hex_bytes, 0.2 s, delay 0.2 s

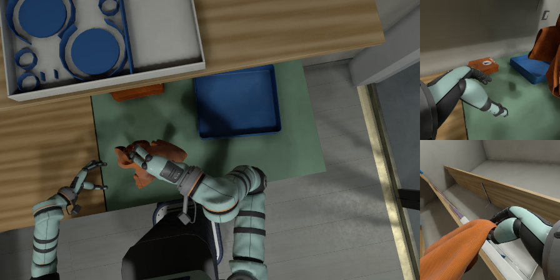R -153 618 39, -67 61 42, -52 -79 32, 0, tips 15 40 102, 19 51 106, 3 44 103. L -371 1001 -15, 68 73 6, 9 -1 -100, 68, tips 13 -1 106, 18 -80 106, 4 -83 105. Base. Camera 1244, 0 99 11, 100 0 0

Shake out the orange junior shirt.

8248267DB8048647B5FFF8008008008008008008008008007DE7D78047F09708214D480073680980087680A800848800800800800
